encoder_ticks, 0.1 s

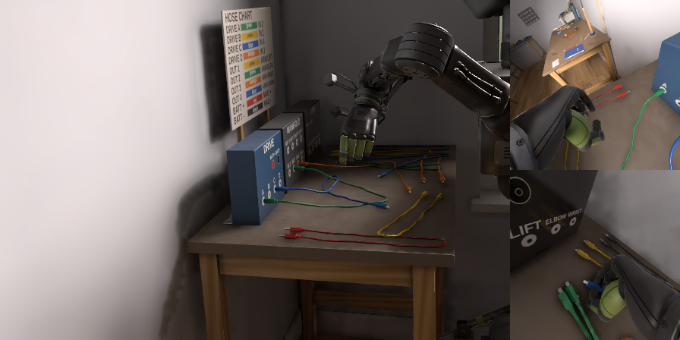R joints 110 42 -125 115 -112 92 -25, 471 -273 -3, 18 4 -98, 20 -98 0, 0, tips 18 34 106, 19 56 108, 6 44 68, -10 40 60, -21 39 54. L joints 137 45 -126 126 -88 104 -17, 399 282 137, 24 0 -97, 1 -100 0, 9, tips 18 -30 107, 18 -64 108, 7 -43 74, -10 -40 66, -21 -39 59. Torso joints 257. Base. Camera 142 1651 504, 32 -91 -26, -95 -31 -7
3302,2522,623,3351,771,3094,1762,0,18,34,106,19,56,108,6,44,68,-10,40,60,-21,39,54,3604,2558,619,3483,1045,3228,1853,9,18,-30,107,18,-64,108,7,-43,74,-10,-40,66,-21,-39,59,257,0,0,2048

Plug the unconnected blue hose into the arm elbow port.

3307,2524,625,3354,774,3097,1760,0,20,48,98,22,42,100,6,44,65,-10,41,57,-21,40,53,3604,2558,619,3483,1045,3228,1853,9,17,-29,106,17,-64,108,6,-44,73,-10,-40,66,-21,-39,59,257,0,0,2048
